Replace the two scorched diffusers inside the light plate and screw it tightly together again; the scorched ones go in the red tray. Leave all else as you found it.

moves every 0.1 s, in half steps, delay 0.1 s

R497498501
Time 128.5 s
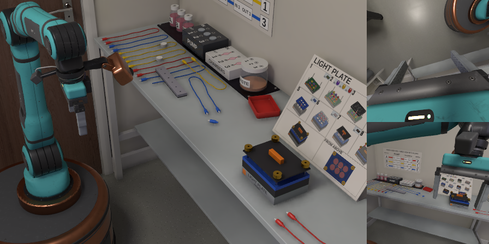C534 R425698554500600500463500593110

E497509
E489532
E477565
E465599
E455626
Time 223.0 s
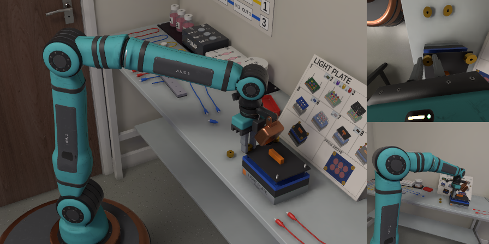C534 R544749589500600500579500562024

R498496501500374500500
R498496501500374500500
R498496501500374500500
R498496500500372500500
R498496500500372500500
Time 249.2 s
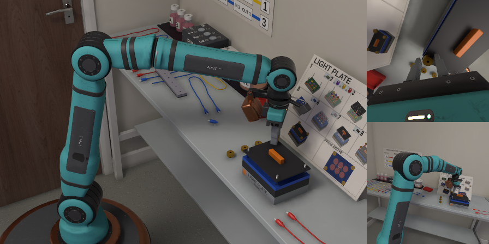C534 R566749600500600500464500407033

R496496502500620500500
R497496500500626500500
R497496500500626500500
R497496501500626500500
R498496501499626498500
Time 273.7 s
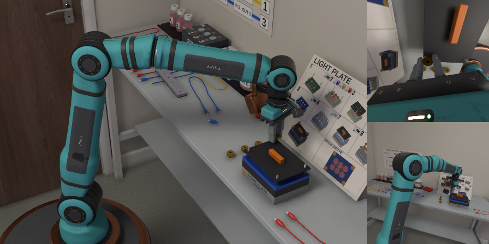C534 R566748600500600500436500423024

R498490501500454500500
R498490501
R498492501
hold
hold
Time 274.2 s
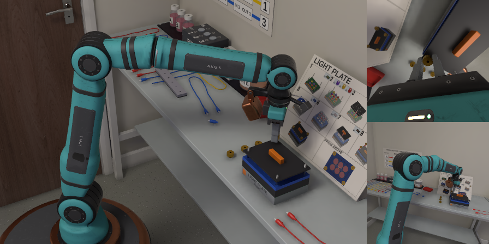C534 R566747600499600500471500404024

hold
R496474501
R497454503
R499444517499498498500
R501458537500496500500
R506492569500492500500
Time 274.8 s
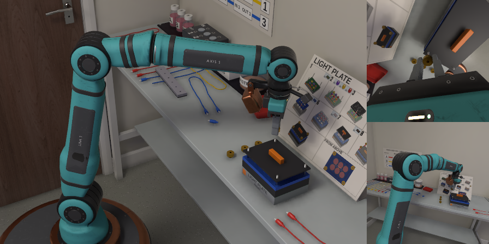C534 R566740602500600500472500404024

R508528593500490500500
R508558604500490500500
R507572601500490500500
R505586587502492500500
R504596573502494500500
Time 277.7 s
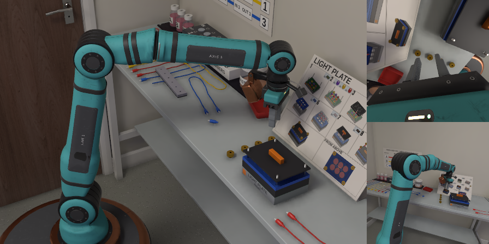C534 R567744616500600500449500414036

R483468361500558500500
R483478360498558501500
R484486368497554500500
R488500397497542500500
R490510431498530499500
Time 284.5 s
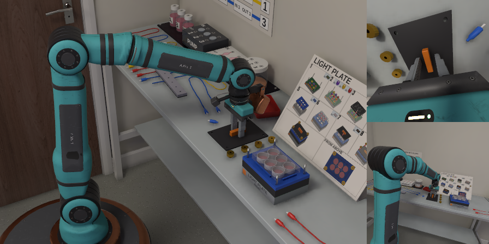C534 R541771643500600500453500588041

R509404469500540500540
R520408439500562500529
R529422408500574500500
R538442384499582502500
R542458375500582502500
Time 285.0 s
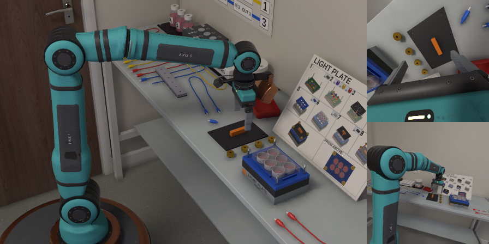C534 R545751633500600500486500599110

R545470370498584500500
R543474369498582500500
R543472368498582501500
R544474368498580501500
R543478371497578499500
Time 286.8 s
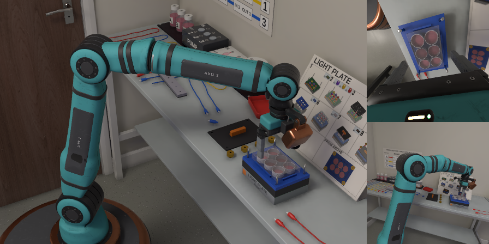C534 R564743578500600500588500547110

hold
hold
R497508501
R496520503
R496536503
R498542504500502500500
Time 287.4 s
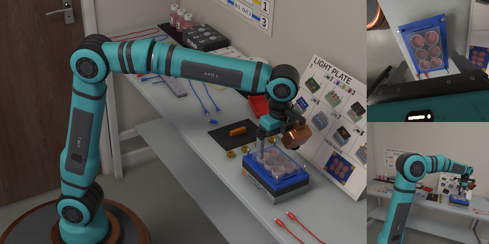C534 R564744578500600500588500547110

R497544501
R497540501
R497532501
R497524501
R497512501
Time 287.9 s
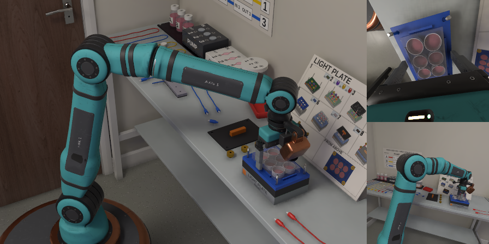C534 R564754578500600501589500546110

R497504501
hold
hold
R497496501500500500460
R497496501500500500460
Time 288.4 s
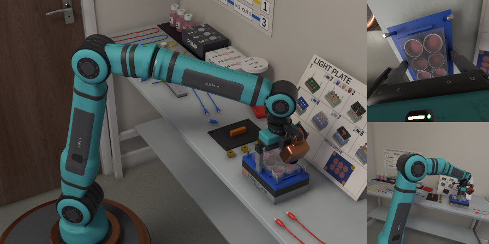C534 R564756578500600500589500546110

R497498501500500500460
R497498501500500500490
R497498501498500499490
R497498501498500499490
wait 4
R497482501500500500500
R497464501
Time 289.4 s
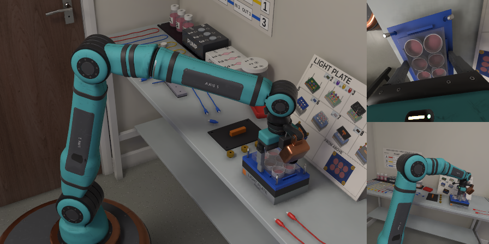C534 R564756578500600500589500546098

R497450501
R497444501
R499444502
R500442500
R506434492
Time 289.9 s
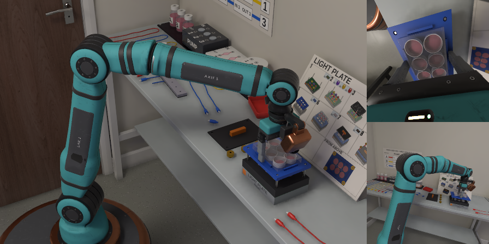C534 R564746578500600500589500546098

R516426481
R541430460
R562444442500502500500
R579464426
R584478420500504500500
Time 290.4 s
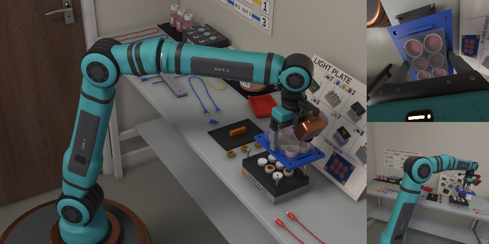C534 R573732570500600500589500546098

R587490418
R585504420498504499500
R577528426
R568554435
R554580448
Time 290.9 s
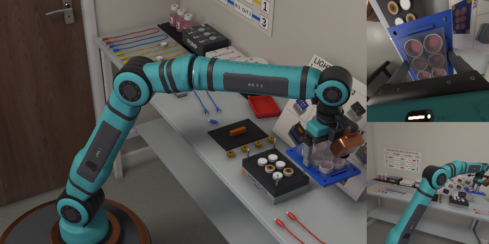C534 R592734552500600500590500544098

R542598460500498500500
R526608475
R514610485498496499500
R506600492
R502586496499496497500
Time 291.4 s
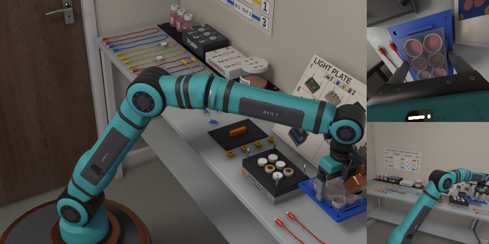C534 R601758544499600500589501545098

R500566500
R497544501
R496522503500500500500
hold
hold
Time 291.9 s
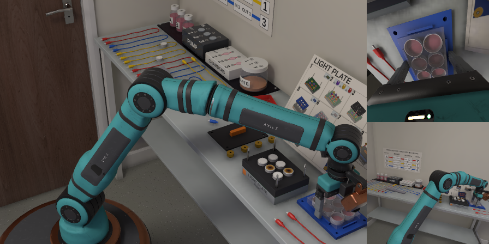C534 R601771543500600500589500546098

R500498500500500500512
hold
hold
hold
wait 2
R497484501
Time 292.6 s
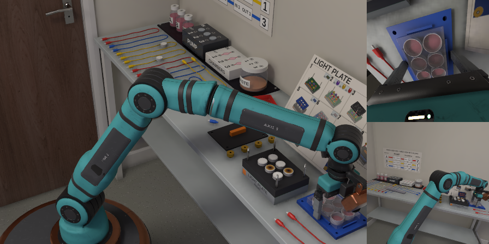C534 R601771543500600500589500546110

R496472503
R496456503
R494446503500498500500
R479428518500484500500
R457416538500468500500
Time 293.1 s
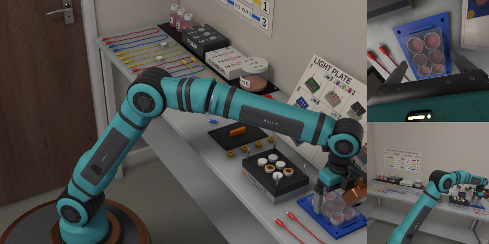C534 R601765544500600500588500547110

R428416567500454500500
R407430585500446500500
R396444597500442500500
R392452597500440500500
R394456598500442500500
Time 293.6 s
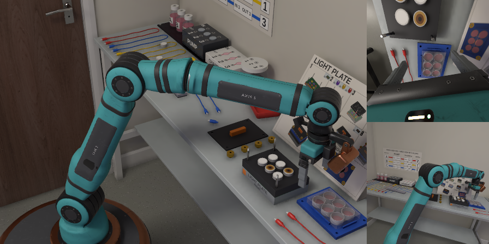C534 R585748558500600499567500574110

R399464592501444502500
R419480574501456502500
R444498549503468501500
R472506526502484499500
hold
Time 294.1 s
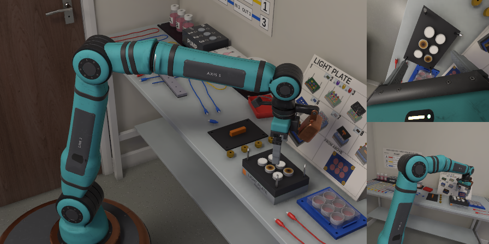C534 R565742577500600499532500595110

R495498504
R496496501500500500500
hold
R496498499500500500460
R488502495500500500460
R478506490500500500460
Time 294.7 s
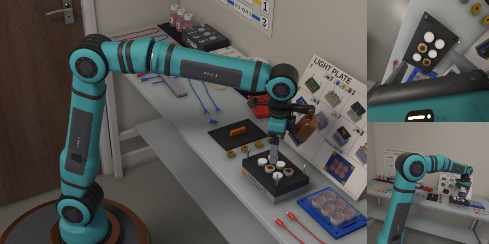C534 R563743578500600500530500596102

R474516489500500500460
R478526490500500500469
R488536495
R493540498
R496542501
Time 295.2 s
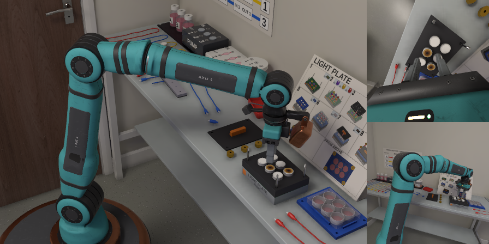C534 R559748576500600500530500596039

R496542501
R498538501
R498530501
R498516501
hold
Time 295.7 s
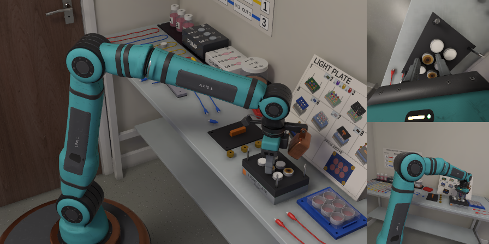C534 R559758576500600500530500596039

hold
hold
R498498501500500500461
hold
hold
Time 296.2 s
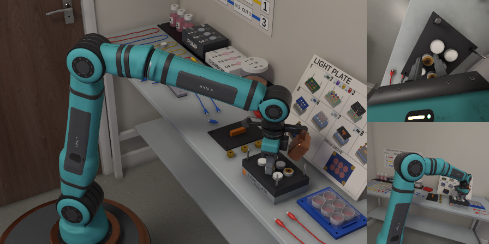C534 R559759576500600500530500596028

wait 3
R496486501
R496474501
R498460501
R497454505500498500500
R493446525500488500500
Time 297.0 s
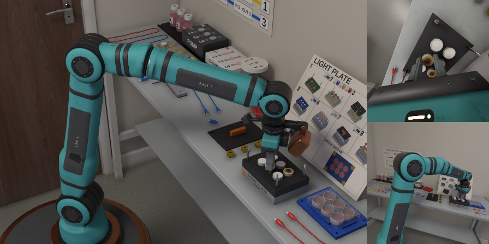C534 R559755576500600500530500596028

R489442552500478500500
R481456587500466500500
R477478610500458500500
R478498626500452500500
R481506629500450500500
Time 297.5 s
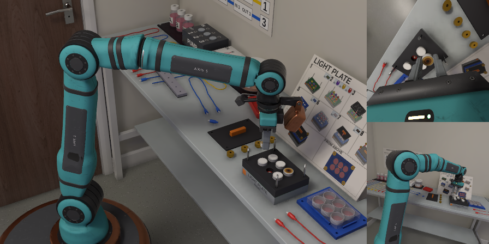C534 R556746592500600499507501600028

R485508630502450500500
R491510632502450500500
R498508631502450500500
R504508632502448500500
R510510631502448501500
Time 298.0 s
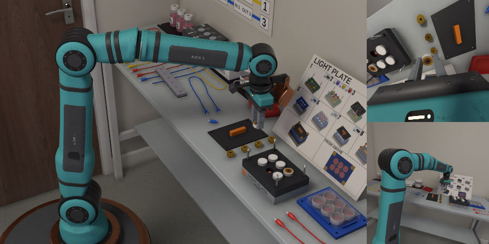C534 R554748622500600499467501594028

R517510630503450499500
R525510627503452499500
R532510628503452499500
R537510626502452501500
R541512624500454500500
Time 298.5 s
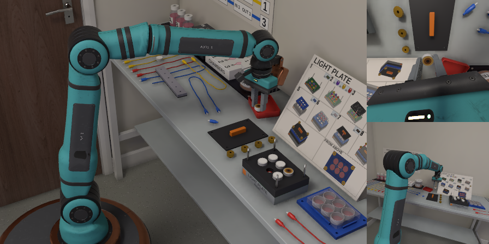C534 R560751652500600499432500574028

R544518620500456500500
R543526611502460499500
R532538583503468500500
R519542552503478501500
R509528523502488499500
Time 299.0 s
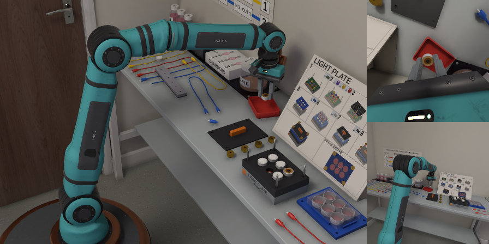C534 R569757676500600499413500549028

hold
R500500500
hold
hold
hold
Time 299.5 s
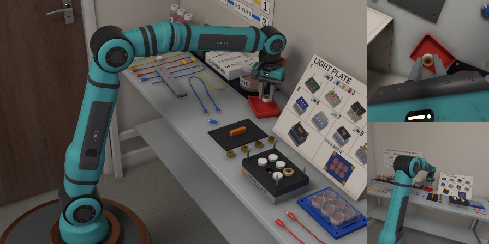C534 R570760678500600500411500546028

hold
R499498498
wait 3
R499514498
R499530498
R499542498
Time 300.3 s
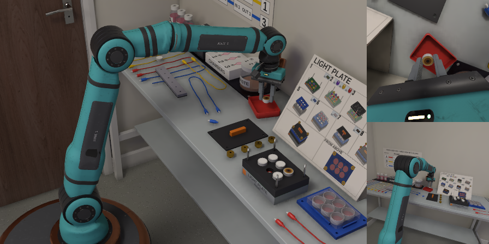C534 R570761678500600500411500546028

R497540499
R497534499
R497530499
R500518500
hold
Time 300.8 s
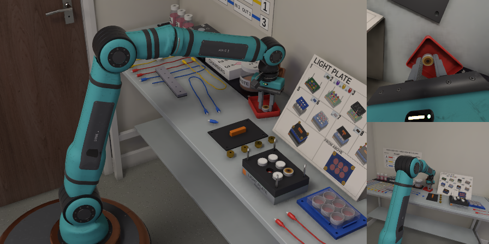C534 R570770678500600500411500546028

hold
R497498499
hold
R497498499500500500510
R497498499500500500509
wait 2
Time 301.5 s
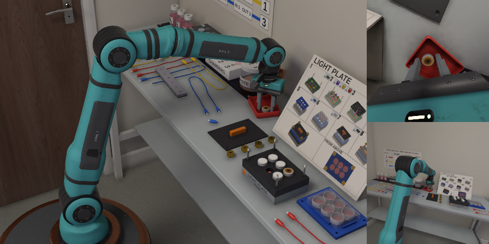C534 R570771678500600500411500546037

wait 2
R500474500500500500503
R496448502
R489416510500498500500
R476404524500494500500
R453410549500488500500
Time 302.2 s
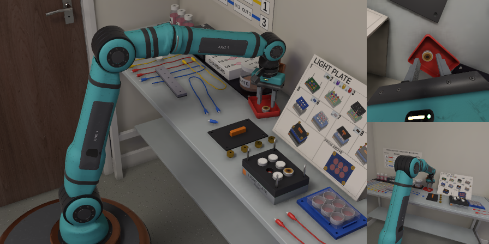C534 R570763678500600500411500546040

R429428573500484500500
R411454593500480500500
R402478602500478500500
R401496604501476502500
R401502603503476501500
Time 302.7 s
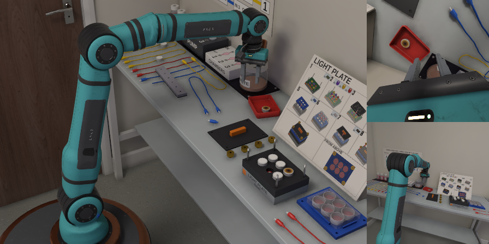C534 R554749695500600499406501534040

R402506602503476501500
R402506603502476499500
R400508603500476500500
R400508604500474502500
R400508604500474502500
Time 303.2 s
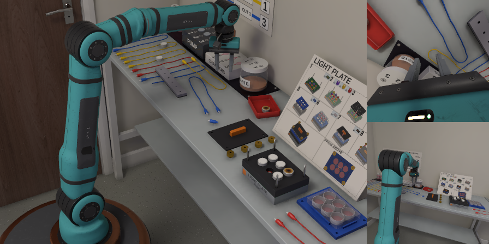C534 R531750719501600499401501515040

R400506603502474502500
R402506602502476500500
R402506602502476502500
R402508602502474502500
R400508603502474502500
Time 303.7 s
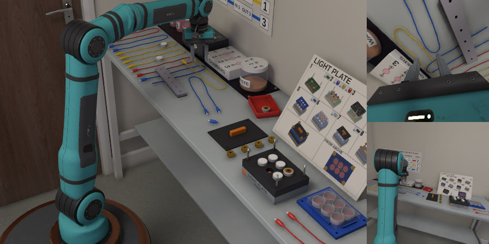C534 R509752743501600499400501494040

R401508603502474500500
R400506603502476500500
R402506604502476500500
R401508603502478502500
R405518599501478502500
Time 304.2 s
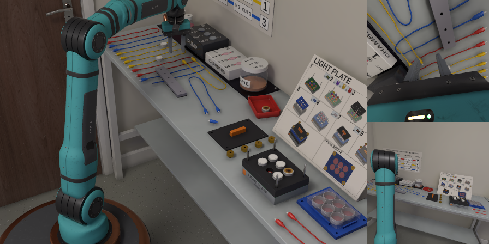C534 R486754767501600500403501474040

R414526589502480501500
R438538563502486501500
R465538536502492501500
R486528514
hold
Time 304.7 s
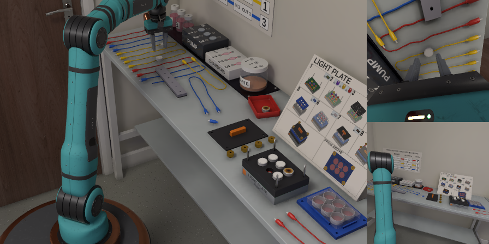C534 R469760785500600500408500462040

hold
hold
hold
R500514494
R502532490
R502540490
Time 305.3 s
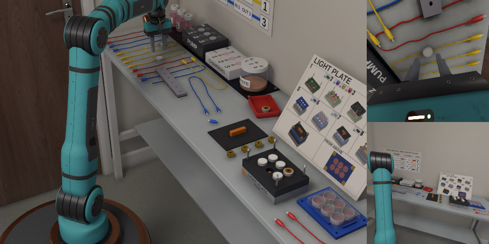C534 R469763786500600500408500461040

R500536496500500500500
R499528497
R499522497
R499512497
hold
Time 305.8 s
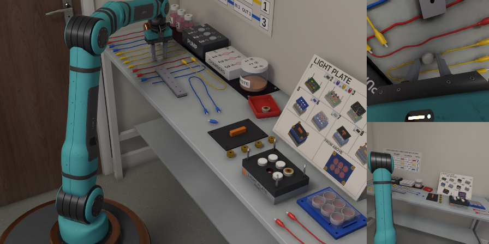C534 R469771785500600500408500461040

hold
R499496497
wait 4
R500496496
hold
hold
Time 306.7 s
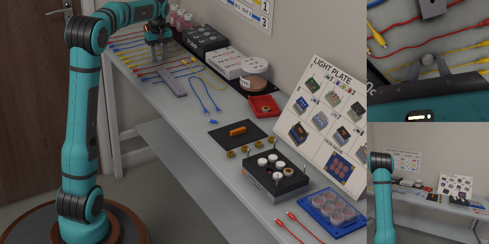C534 R469772785500600500408500461040

hold
R498498499500500500460
hold
hold
R499496497
